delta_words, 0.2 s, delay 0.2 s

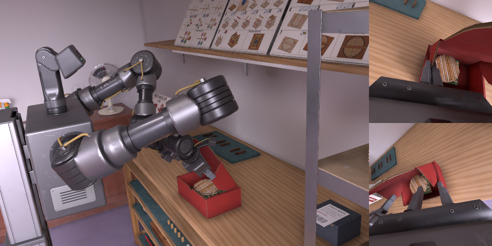R 37 535 1101, 44 75 49, 37 35 -86, 36. L -39 579 1307, 62 70 35, 52 -3 -86, 2. Base. Camera 720, -3 30 95, 100 9 0

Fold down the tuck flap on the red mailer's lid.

R right 6 up 25 near 3 tipaway 13 cw 6 tipleft 22 L right 0 tipaway 0 close 2 B500500500
